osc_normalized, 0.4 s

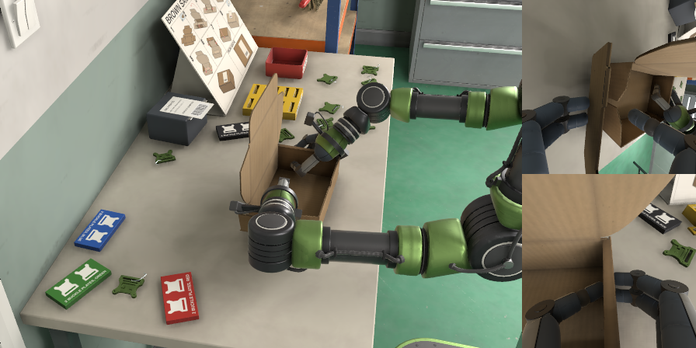R 522 -168 21, 75 -6 -66, -1 -100 7, 5, tips 0 -12 129, 12 11 130, -12 10 130. L 496 94 69, 17 -61 -77, 0 -78 62, 47, tips 0 32 129, 12 -31 131, -12 -32 131. Base. Camera 278 985 868, 21 -77 -60, -97 -26 -1

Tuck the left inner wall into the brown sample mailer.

[0.000, 0.000, 0.000, 0.000, 0.000, 0.000, 1.00, 0.000, 0.000, 0.000, 0.000, 0.000, 0.000, 0.000, 0.000, 0.000, -0.024, -0.262, 0.110, 0.162, -0.169, -0.027, 0.28, 0.000, 0.000, 0.000, 0.000, 0.000, 0.000, 0.000, 0.000, 0.000, 0.000, 0.000, 0.000]
